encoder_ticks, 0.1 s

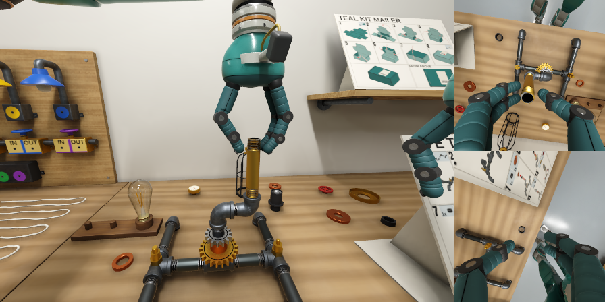R joints 90 66 -72 112 -82 88 23, 416 -190 223, 0 0 -100, -75 -67 0, 47, tips 0 -32 145, 12 31 147, -12 31 146. L joints 97 41 -70 89 98 -93 3, 468 50 257, -1 -3 -100, -42 91 -2, 27, tips 0 22 145, 12 -22 147, -12 -22 147. Torso joints 487. Base. Head 14 15. Camera 199 23 314, 94 24 -25, 25 -97 0
3067,2797,1229,3319,1115,3050,2313,47,0,-32,145,12,31,147,-12,31,146,3156,2515,1255,3058,3162,986,2086,27,0,22,145,12,-22,147,-12,-22,147,487,0,0,2048,2211,2214

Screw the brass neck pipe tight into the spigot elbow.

3067,2797,1229,3319,1114,3050,2313,46,0,-32,145,12,31,147,-12,31,146,3167,2522,1237,3069,3166,1003,2388,27,0,22,145,12,-22,147,-12,-22,147,487,0,0,2048,2211,2214
